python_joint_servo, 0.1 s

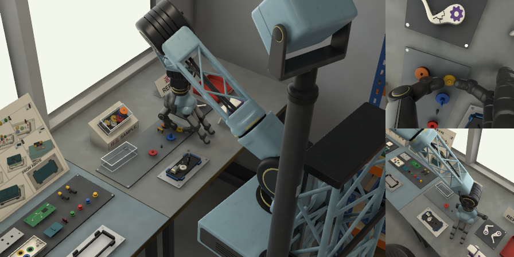R joints -10 53 -39 107 52 40 97, 666 -214 818, 1 0 -100, -93 -38 -1, 18, tips 0 -23 158, 30 114 166, 0 19 160, -30 117 164. Torso joints 515. Camera -540 1043 2237, 52 -57 -63, -73 -68 1
arm.servo_j([-0.174, 0.924, -0.689, 1.860, 0.912, 0.700, 1.692])
arm.gripper.move(0.018)
arm.move_thumb(0.000, -0.023, 0.158)
arm.move_index(0.030, 0.114, 0.166)
arm.move_middle(0.000, 0.019, 0.160)
arm.move_ring(-0.030, 0.117, 0.164)
torso.move(0.515)

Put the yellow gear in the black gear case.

arm.gripper.move(0.003)
arm.move_thumb(0.000, -0.018, 0.155)
arm.move_index(0.030, 0.115, 0.165)
arm.move_middle(0.000, 0.010, 0.156)
arm.move_ring(-0.030, 0.112, 0.168)
